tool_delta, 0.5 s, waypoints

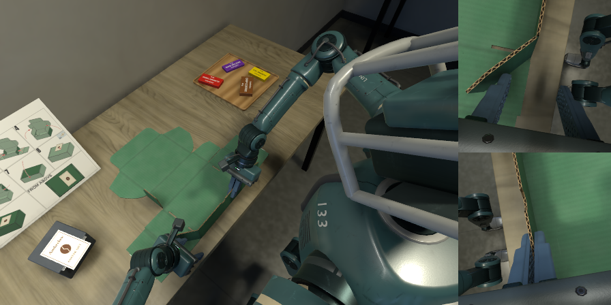R -6 801 414, -28 89 -36, -79 0 61, 3. L -126 821 243, 31 86 40, 78 1 -62, 55. Base. Camera 863, -2 81 58, 100 2 0

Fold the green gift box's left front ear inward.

R495499509501499500498 L543466526500500499497 B500500500
